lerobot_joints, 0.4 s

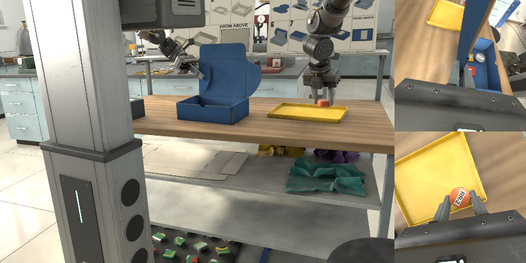R joints 83 43 -120 88 -41 -22 -38, 605 -374 71, 39 -6 -92, -17 -99 0, 43. L joints 80 30 -116 71 -14 41 -120, 595 108 149, -6 -82 -56, -100 4 5, 6. Torso joints 837. Base. Camera -595 -582 331, 81 50 -29, 51 -86 -5
{"right_j1.pos": 83.5, "right_j2.pos": 42.6, "right_j3.pos": -120.4, "right_j4.pos": 87.6, "right_j5.pos": -40.6, "right_j6.pos": -22.2, "right_j7.pos": -38.3, "right_grip.pos": 39, "left_j1.pos": 79.6, "left_j2.pos": 30.3, "left_j3.pos": -116.1, "left_j4.pos": 71.3, "left_j5.pos": -14.0, "left_j6.pos": 40.6, "left_j7.pos": -120.4, "left_grip.pos": 6, "t1.pos": 836.6, "forward.pos": 0.0, "left.pos": 0.0, "turn_left.pos": 0.0}

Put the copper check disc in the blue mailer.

{"right_j1.pos": 87.4, "right_j2.pos": 35.9, "right_j3.pos": -117.5, "right_j4.pos": 103.1, "right_j5.pos": -53.6, "right_j6.pos": -30.1, "right_j7.pos": -20.9, "right_grip.pos": 31, "left_j1.pos": 79.7, "left_j2.pos": 30.2, "left_j3.pos": -116.2, "left_j4.pos": 71.5, "left_j5.pos": -14.0, "left_j6.pos": 40.2, "left_j7.pos": -120.4, "left_grip.pos": 0, "t1.pos": 835.7, "forward.pos": 0.0, "left.pos": 0.0, "turn_left.pos": 0.0}
